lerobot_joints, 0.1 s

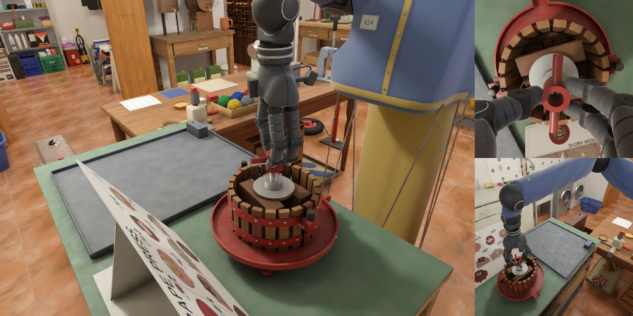R joints 113 5 -109 93 -71 21 107, 736 155 219, 0 2 -100, 33 94 2, 22, tips 0 -23 175, 15 21 177, -15 22 177. Torso joints 728. Base. Camera 1109 562 520, -50 -72 -49, -81 59 -4
{"j1.pos": 112.9, "j2.pos": 5.3, "j3.pos": -108.8, "j4.pos": 93.3, "j5.pos": -71.0, "j6.pos": 21.3, "j7.pos": 107.2, "grip.pos": 15, "thumb_x.pos": 0.0, "thumb_y.pos": -23.5, "thumb_z.pos": 175.5, "index_x.pos": 15.2, "index_y.pos": 20.8, "index_z.pos": 177.4, "middle_x.pos": -15.2, "middle_y.pos": 21.6, "middle_z.pos": 177.5, "t1.pos": 727.6, "forward.pos": 0.0, "left.pos": 0.0, "turn_left.pos": 0.0}

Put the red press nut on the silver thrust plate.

{"j1.pos": 113.0, "j2.pos": 5.3, "j3.pos": -108.8, "j4.pos": 93.4, "j5.pos": -71.2, "j6.pos": 21.4, "j7.pos": 107.2, "grip.pos": 8, "thumb_x.pos": 0.0, "thumb_y.pos": -21.5, "thumb_z.pos": 173.4, "index_x.pos": 15.2, "index_y.pos": 25.8, "index_z.pos": 176.4, "middle_x.pos": -15.2, "middle_y.pos": 24.6, "middle_z.pos": 176.4, "t1.pos": 727.5, "forward.pos": 0.0, "left.pos": 0.0, "turn_left.pos": 0.0}
